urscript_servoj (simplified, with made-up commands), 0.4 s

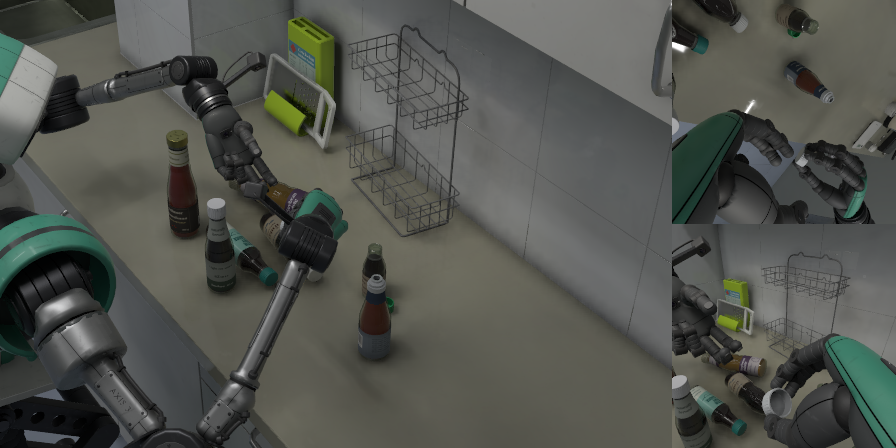R joints 14 62 22 122 105 -69 18, 438 -234 243, -1 66 -75, 92 30 25, 22, tips 15 28 124, 24 65 125, 6 65 126, -10 42 56, -22 42 51. L joints 79 29 -56 103 104 -61 138, 451 -129 286, -20 -97 13, -20 17 96, 44, tips 15 -17 124, 24 -76 125, 6 -76 125, -10 -40 67, -21 -39 60. Torso joints 222. Camera -303 -1362 1287, 47 64 -61, 81 -58 1
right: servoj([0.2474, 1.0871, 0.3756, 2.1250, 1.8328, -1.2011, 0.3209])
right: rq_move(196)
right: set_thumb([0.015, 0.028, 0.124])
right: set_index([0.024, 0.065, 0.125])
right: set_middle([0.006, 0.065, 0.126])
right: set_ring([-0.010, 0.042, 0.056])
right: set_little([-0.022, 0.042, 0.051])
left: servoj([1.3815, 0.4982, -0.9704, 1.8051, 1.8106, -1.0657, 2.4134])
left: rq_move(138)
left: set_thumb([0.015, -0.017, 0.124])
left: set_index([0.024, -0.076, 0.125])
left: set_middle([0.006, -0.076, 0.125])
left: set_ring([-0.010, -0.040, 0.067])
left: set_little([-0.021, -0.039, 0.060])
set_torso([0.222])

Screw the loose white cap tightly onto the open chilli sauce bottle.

right: servoj([0.2191, 0.9604, 0.4634, 2.1217, 1.9037, -1.1435, 0.4496])
right: rq_move(236)
right: set_thumb([0.016, 0.042, 0.120])
right: set_index([0.023, 0.059, 0.123])
right: set_middle([0.006, 0.058, 0.122])
right: set_little([-0.021, 0.041, 0.052])
left: servoj([1.2897, 0.5196, -0.9780, 1.9023, 1.7552, -0.9074, 2.5505])
left: set_little([-0.020, -0.039, 0.059])
